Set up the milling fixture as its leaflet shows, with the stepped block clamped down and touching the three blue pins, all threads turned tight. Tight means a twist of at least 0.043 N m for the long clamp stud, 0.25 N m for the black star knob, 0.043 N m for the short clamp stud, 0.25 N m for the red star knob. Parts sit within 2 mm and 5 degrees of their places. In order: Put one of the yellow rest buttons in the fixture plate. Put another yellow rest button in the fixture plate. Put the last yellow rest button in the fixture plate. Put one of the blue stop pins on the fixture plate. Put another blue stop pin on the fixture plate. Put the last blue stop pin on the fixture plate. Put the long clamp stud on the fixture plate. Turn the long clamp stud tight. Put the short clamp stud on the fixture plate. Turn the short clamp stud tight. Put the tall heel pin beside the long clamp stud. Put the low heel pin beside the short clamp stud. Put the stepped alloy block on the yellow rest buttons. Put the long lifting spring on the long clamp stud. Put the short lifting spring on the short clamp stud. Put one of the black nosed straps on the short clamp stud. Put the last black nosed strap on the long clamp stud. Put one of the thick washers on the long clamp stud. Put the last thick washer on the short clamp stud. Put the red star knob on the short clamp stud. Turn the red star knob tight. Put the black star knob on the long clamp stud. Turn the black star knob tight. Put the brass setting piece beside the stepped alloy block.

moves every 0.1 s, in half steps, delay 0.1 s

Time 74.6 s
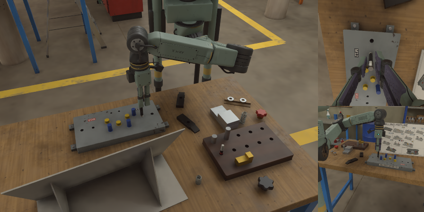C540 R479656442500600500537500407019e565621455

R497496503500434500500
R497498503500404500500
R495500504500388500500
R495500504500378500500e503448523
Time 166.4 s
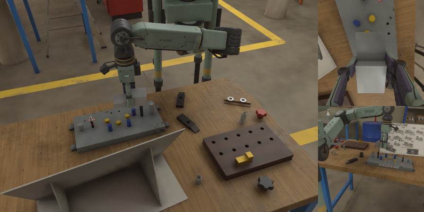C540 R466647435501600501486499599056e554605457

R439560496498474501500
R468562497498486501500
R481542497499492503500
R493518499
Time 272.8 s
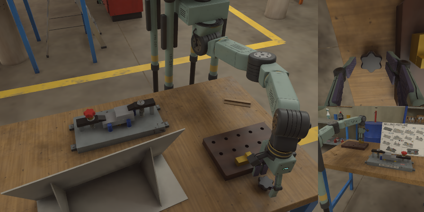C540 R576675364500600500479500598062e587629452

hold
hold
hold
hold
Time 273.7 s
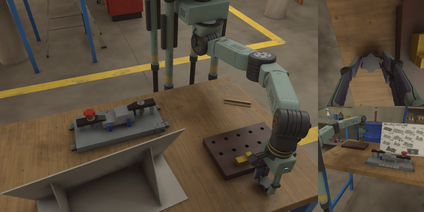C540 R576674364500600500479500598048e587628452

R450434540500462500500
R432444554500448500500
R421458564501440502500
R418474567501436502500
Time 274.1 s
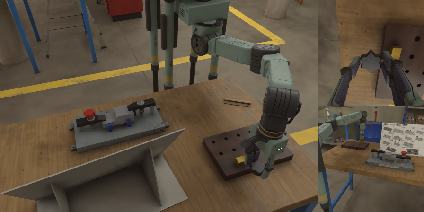C540 R567662371501600499456501590048e591622456

R413482570501432502500
R413484570503432501500
R413482570503432503500e502488505
R413484570502432504500
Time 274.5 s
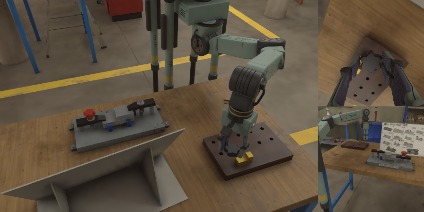C540 R549657385501600499420501560048e595618460

R413484570501432502500
R411482570503430501500
R411482570503430501500
R411484570501430502500
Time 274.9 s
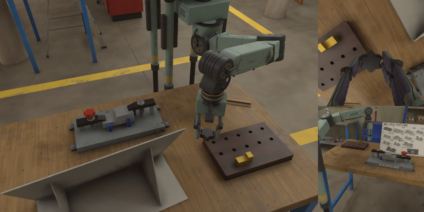C540 R532654399500600500401501516048e594613460

R410484568501432502500
R412484568501432502500
R413484570501432502500e459478492
R413482570500432500500e457490486
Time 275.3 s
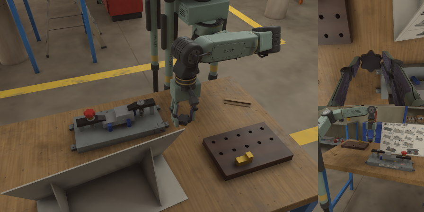C540 R513650413500600500405500468048e588606461

R413482570503432501500e450498481
R411482570503432501500e444492483
R416484566500434500500e442496482
R417486565500436500500e441496485
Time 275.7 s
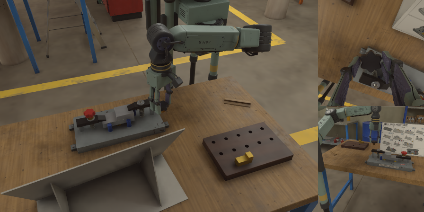C540 R495647427500600500431500427048e578604458

R424488560501440502500e444486492
R441494548501452502500
R461498530500468500500
R482502514500484500500
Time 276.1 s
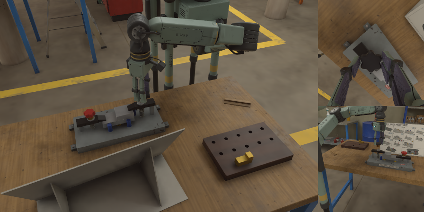C540 R480644439500600500466500406048e567601456

hold
R500500500
hold
hold
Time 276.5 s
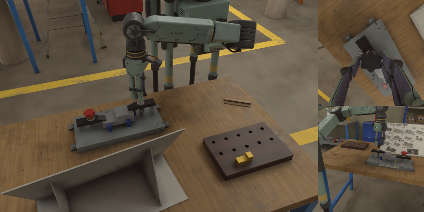C540 R478645441500600500473500404048e565600456

R500506500
R500514500
R500516500
R500512500
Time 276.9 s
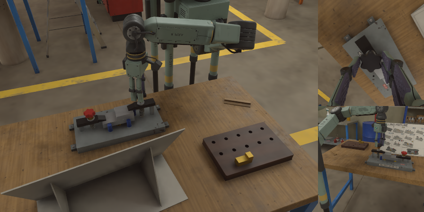C540 R477647441500600500473500404048e565600456

R500508500
R500508500
hold
R499504498
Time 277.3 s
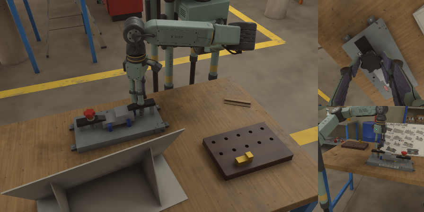C540 R478648441500600500473500404048e565601456

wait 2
R500504500500532500500
R500504500500568500500
R500504500500598500500
R499504498500612500500e497546477
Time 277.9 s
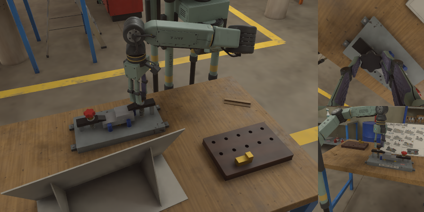C540 R478648441500600500445500416048e565603454

R499504498500622500500
R500504500500622500500
R502504499501622502500
R502504499501622502500e502516495
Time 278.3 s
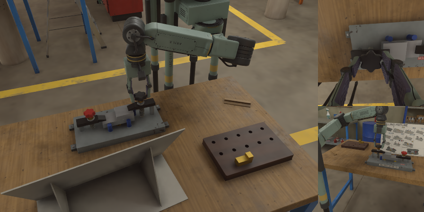C540 R478648441500600500401500485048e564611451

R502504499500624500500
R500504500500622500500e503500501
R501504497500622500500
R502504499500624500500e503500501
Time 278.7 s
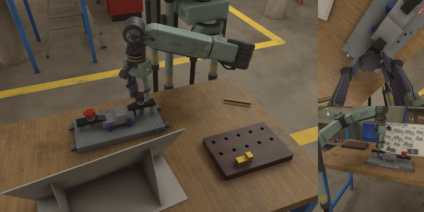C540 R477648441500600500425500566048e563614450

R501504497500622500500e500500500
R501504497500620500500e502502499
R501504497500622500500e500500500
R501504497500620500500e500500500
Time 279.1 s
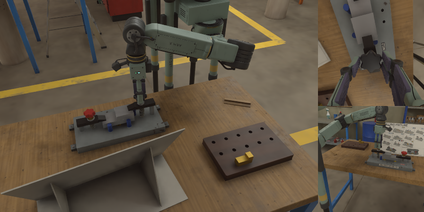C540 R477648441500600500501500600048e564614450

R501504497500622500500e501496502
R501504497500624500500
R501504497500624500500e500498500
R501504497499624498500
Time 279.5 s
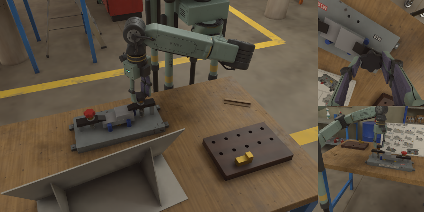C540 R477648441499600500577500564048e564614449

R501504497500620500500e501496502
R501504497500620500500e500500500
R501504497500624500500e500498500
R499504498499622498500e497500499
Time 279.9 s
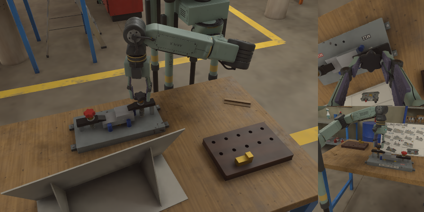C540 R478648441500600500599501484048e564614450

R499504498498622501500
R499504498498620501500e500502500
R499504498500600500500e501496502
R499504498500578500500
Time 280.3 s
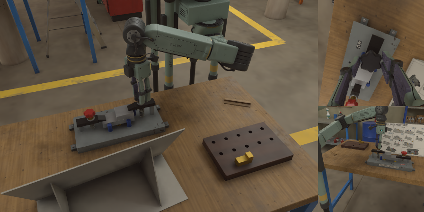C540 R478649441500600500554500416048e563615449

R499504498498544501500
hold
hold
hold
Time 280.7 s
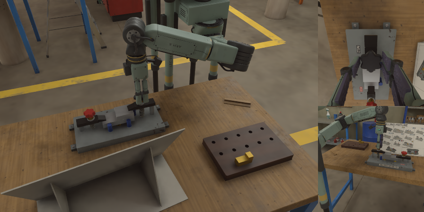C540 R478649441500600500530500405048e563615449

R499504498500500500510
R499504498500500500509
hold
hold
R500498500498482501500
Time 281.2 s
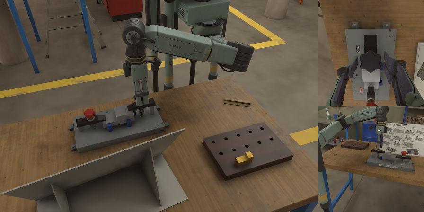C540 R477649441500600501530500405057e563616449

R500496500498450501500
R500496500500418500500
R500498500500396500500
R500500500500384500500
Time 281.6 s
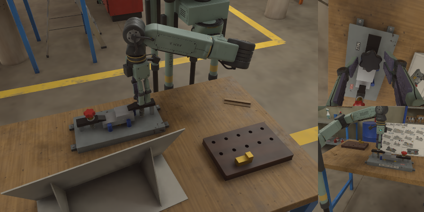C540 R477649441500600500558500419057e564613450

R500500500500382500500e509456520
R500498500500382500500e507470515
R500498500500378500500e503486507
R500502500500380500500e501508497
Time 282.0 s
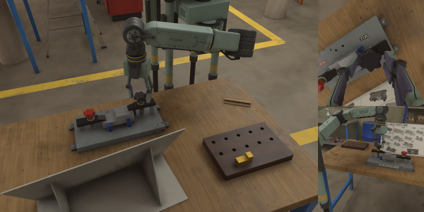C540 R477648441500600500599500488057e565605453

R501500497500380500500e503500501
R500500500500378500500e502504499
R500500500500380500500e502494504
R500500500500380500500e502502499
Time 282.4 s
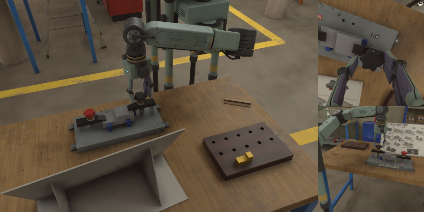C540 R478648441500600500574500567057e565605453

R500500500500378500500e503498501
R500500500500380500500e500508496
R500500500500382500500e501498502
R500500500500380500500e499502498
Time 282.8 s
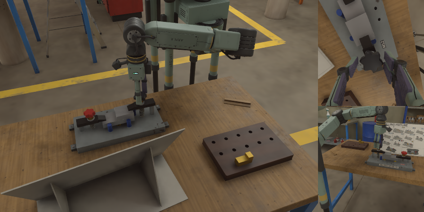C540 R478649441500600500497500600057e565605453

R500500500499378498500e502494504
R500500500500382500500e499502498
R500500500500378500500e500502500
R500500500500378500500e501504497
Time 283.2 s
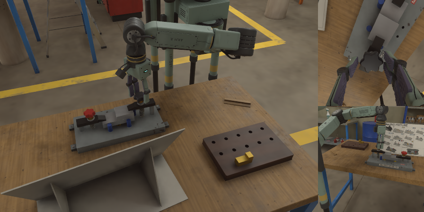C540 R477649441500600500423500564057e565605454

R500500500500380500500e500498500
R501500502500380500500e500500500
R501500502500382500500e501498502
R500500500500392500500e497502499
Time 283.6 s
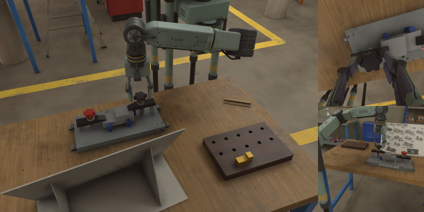C540 R478649441500600500401500484057e565605453

R500500500500412500500
R500502500500442500480
R500500500500470500500
hold
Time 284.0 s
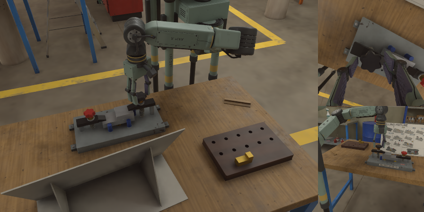C540 R478649441500600500430500428056e566604454

hold
hold
hold
R500500500500520500500
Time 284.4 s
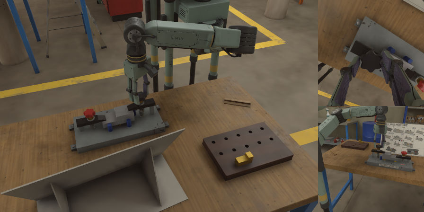C540 R478649441500600500433500426048e566603454

R500500500500552500500e494524487
R500500500500582500500
R500500500500606500500
R500500500500618500500
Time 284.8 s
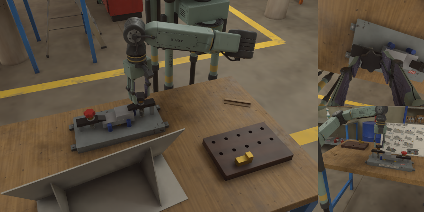C540 R478649441500600500413500451048e565607452

R500500500500622500500
R502500499500624500500e494518492
R502500499500624500500
R502500499499624498500e497502499
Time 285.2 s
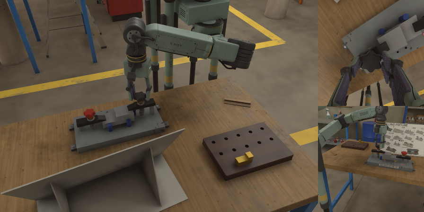C540 R477649441500600500406499533048e564613450

R501500497499622498500e498498501
R501500497500620500500e502492504
R501500497500622500500e501494502
R501500497498622501500
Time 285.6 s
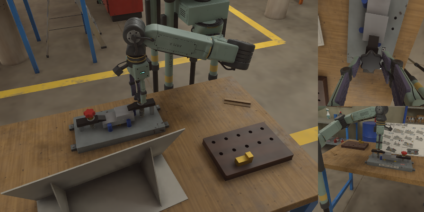C540 R477649441500600501465499594048e564614450

R501500497498622501500e500498500
R501500497500622500500
R501500497498622501500e502492504
R501500497498622501500
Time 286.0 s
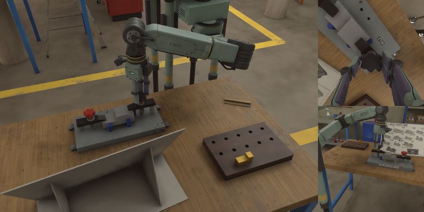C540 R477649441500600501549500587048e563615449

R501500497500624500500e504488505
R501500497500620500500
R501500497498620501500e503494503
R501500497500622500500e501498502
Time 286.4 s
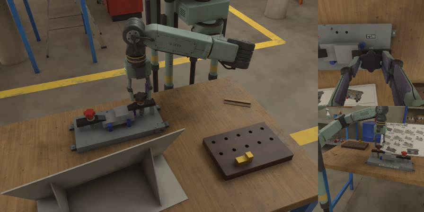C540 R477649441500600500598500519048e564614449

R501500497500622500500e501498502
R499500498500620500500e500500500
R499500498500624500500
R499500498500610500500
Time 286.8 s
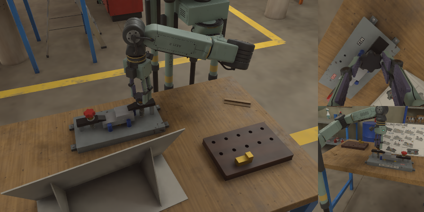C540 R478649441500600500578500437048e563614450

R499500498501590502500
R499500498501558502500
R499500498500528500500
hold
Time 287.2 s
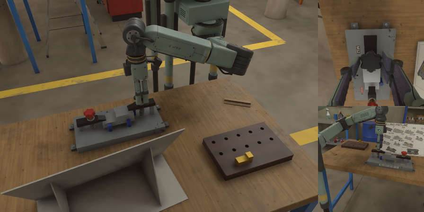C540 R478649441500600500525500403048e562618448

hold
R499500498500498500510
R499500498500498500509
hold
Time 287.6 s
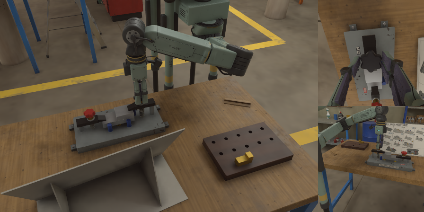C540 R478649441500600500521500402049e562619448

hold
R500500500500494500500
R500500500500468500500
R500500500500434500500
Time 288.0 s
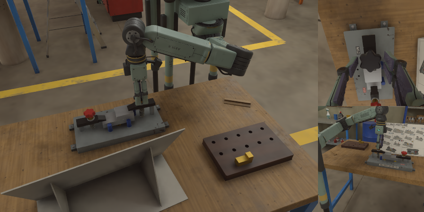C540 R477649441500600500523500403057e562619448

R500500500500404500500
R500498500500388500500
R500500500500384500500e512460517
R500500500500378500500
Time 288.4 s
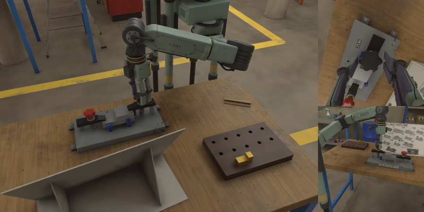C540 R477649441501600500574500432057e563614450

R500500500500380500500
R500498500498380501500
R502498499498382501500e505486506
R500500500500382500500e503498501
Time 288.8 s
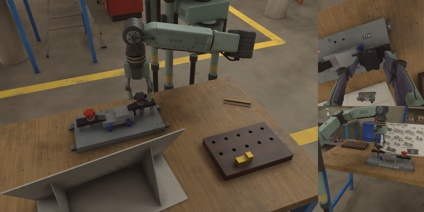C540 R477649441500600500599500512057e565605453

R500502500501382502500e501506497
R500500500500380500500e501506497
R500498500500380500500e500502500
R500500500500378500500e500502500
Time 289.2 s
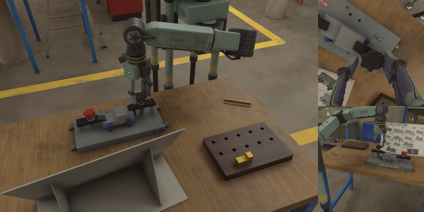C540 R478649441500600500557500582057e565606453

R500500500500380500500e501498502
R500500500500378500500e502500499
R500500500500380500500e501496502
R500500500500382500500e498506496
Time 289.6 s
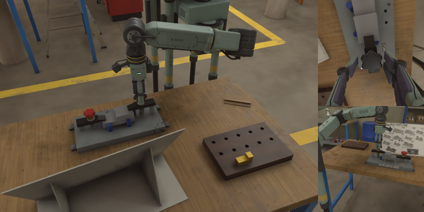C540 R477649441500600500474500596057e565605453

R502500499500378500500e501498502
R500500500500380500500e499504498
R501500502500380500500e499494503
R500500500500382500500e499502498
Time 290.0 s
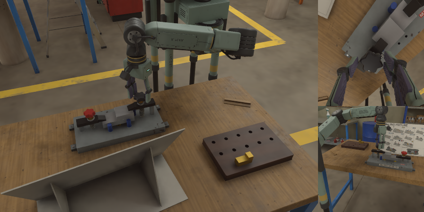C540 R478649441500600500410500544057e565605453

R500500500500380500500e500498500
R500500500500384500500e498508496
R501500502500400500500
R500500500500424500480
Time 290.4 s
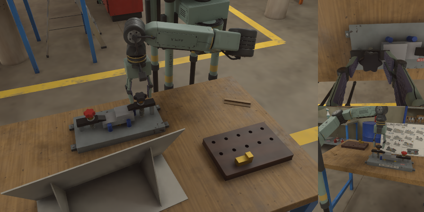C540 R478649441500600500407500462057e565606453

R500500500500458500500
hold
R500500500500498500500
hold
